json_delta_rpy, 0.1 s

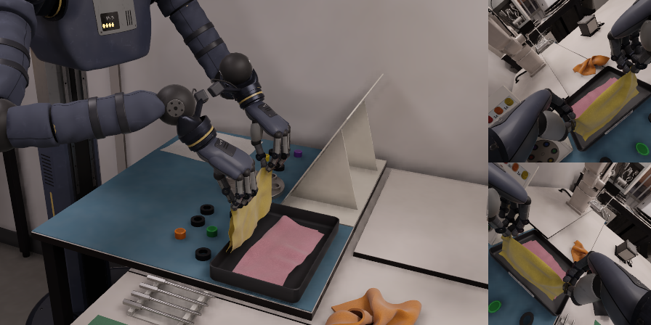R 576 -148 163, -5 10 -99, 92 39 0, 0, tips 15 41 122, 21 54 124, 4 56 124, -13 52 121, -27 54 109. L 540 22 163, 1 -8 -100, -100 -3 0, 0, tips 15 -43 122, 21 -57 125, 4 -56 124, -13 -52 122, -28 -54 109. Base. Camera 1121 -927 670, -51 75 -41, 82 57 2

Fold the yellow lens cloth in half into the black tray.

{"right": {"position": {"x": 0.6, "y": 0.3, "z": -1.8}}, "left": {"position": {"x": 0.4, "y": 0.1, "z": -2.0}}}
